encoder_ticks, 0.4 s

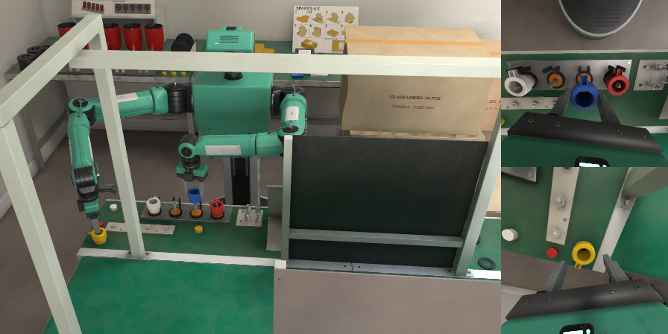R joints 101 58 -110 84 -83 80 -91, 639 -451 89, 0 0 -100, 90 43 0, 72. L joints 97 4 -95 98 -84 85 -97, 467 -113 124, 0 1 -100, 19 98 1, 52. Torso joints 485. Base. Camera 1988 273 1293, -82 -9 -56, -10 100 -2
3200,2710,794,3005,1101,2956,1008,72,3148,2091,964,3167,1088,3010,947,52,485,0,0,2048

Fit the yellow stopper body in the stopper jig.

3157,2706,782,3001,1087,2906,1016,72,3124,2090,942,3168,1061,2988,939,42,492,0,0,2048
